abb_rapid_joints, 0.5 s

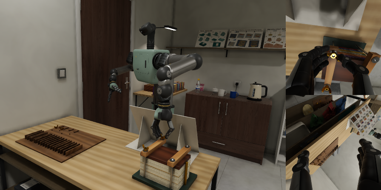R joints 113 128 -138 142 -47 13 3, 279 -221 201, 34 76 -56, -31 65 69, 126, tips 0 -76 145, 23 74 147, 0 74 147, -23 74 147. L joints 117 80 -131 77 -77 7 23, 423 644 181, -1 1 -100, -45 89 1, 23, tips 0 22 145, 23 -19 147, 0 -19 147, -23 -19 147. Torso joints 816. Base. Camera 1066 1386 592, -56 -81 -21, -83 56 4
T_ROB_R: MoveAbsJ [113.0,127.5,-138.4,141.8,-47.4,13.2,2.6], vmax, fine, tool0;
T_ROB_R: g_MoveTo 126.1;
T_ROB_R: Set_thumb [0.0,-75.7,145.3];
T_ROB_R: Set_index [23.0,74.2,146.8];
T_ROB_R: Set_middle [0.0,73.9,146.7];
T_ROB_R: Set_ring [-23.0,73.9,147.0];
T_ROB_L: MoveAbsJ [117.2,79.9,-131.4,76.7,-77.2,7.4,22.6], vmax, fine, tool0;
T_ROB_L: g_MoveTo 23.2;
T_ROB_L: Set_thumb [0.0,21.9,145.3];
T_ROB_L: Set_index [23.0,-18.9,147.0];
T_ROB_L: Set_middle [0.0,-19.1,146.8];
T_ROB_L: Set_ring [-23.0,-18.8,146.5];
Set_torso [816.1];
Set_base [0.0,0.0,0.0];

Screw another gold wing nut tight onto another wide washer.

T_ROB_R: Set_thumb [0.0,-75.6,145.3];
T_ROB_R: Set_index [23.0,73.7,146.3];
T_ROB_R: Set_middle [0.0,73.6,146.8];
T_ROB_R: Set_ring [-23.0,73.8,147.0];
T_ROB_L: MoveAbsJ [117.1,79.9,-131.3,76.8,-77.2,7.3,5.7], vmax, fine, tool0;
T_ROB_L: g_MoveTo 21.5;
T_ROB_L: Set_thumb [0.0,21.0,145.3];
T_ROB_L: Set_index [23.0,-18.8,147.2];
T_ROB_L: Set_middle [0.0,-18.1,146.8];
T_ROB_L: Set_ring [-23.0,-18.9,146.1];
Set_base [0.1,0.1,0.0];
